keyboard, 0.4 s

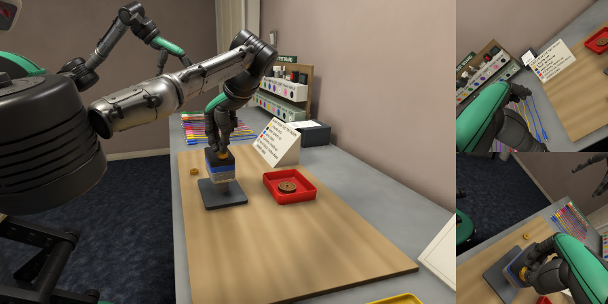R -24 208 529, 2 100 0, -54 1 84, 3, tips 14 39 123, 23 57 125, 6 57 125, -10 40 66, -21 39 60. L -172 97 845, 0 100 0, -98 0 -22, 96, tips 15 12 123, 21 -106 124, 4 -106 125, -12 -107 122, -28 -104 102. Camera 1165, -1 39 92, 100 3 0

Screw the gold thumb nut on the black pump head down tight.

R> d1 w1 e44 z6 thumb 0 -3 1
